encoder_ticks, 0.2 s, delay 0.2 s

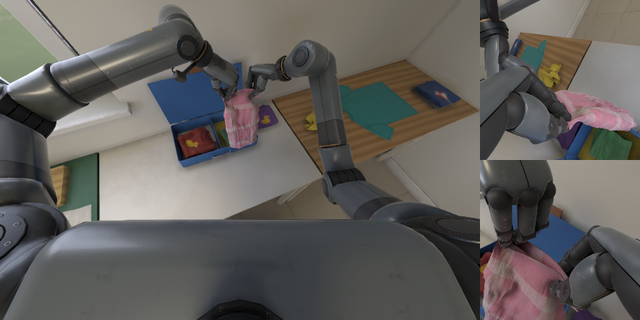R joints 29 15 -2 93 -132 81 170, 590 -39 373, -6 33 -94, 82 55 15, 0, tips 17 39 123, 24 52 125, 6 51 124, -13 48 121. L joints 64 58 -55 113 90 -63 -31, 555 49 395, 21 8 -97, 1 100 8, 0, tips 16 -43 123, 24 -53 126, 6 -47 124, -13 -47 121. Torso joints 825. Base. Head 0 63. Camera 114 0 779, 45 0 -89, 0 -100 0
2383,2219,2026,3109,549,2970,3980,0,17,39,123,24,52,125,6,51,124,-13,48,121,2771,2705,1420,3330,3067,1331,1696,0,16,-43,123,24,-53,126,6,-47,124,-13,-47,121,825,0,0,2048,2047,2764

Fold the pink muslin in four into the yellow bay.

2448,2196,2026,2999,545,2917,3943,0,21,67,109,22,33,116,6,41,119,-13,48,121,2785,2680,1421,3240,3069,1322,1640,0,21,-71,109,22,-30,115,6,-38,119,-13,-48,121,825,0,0,2048,2047,2764
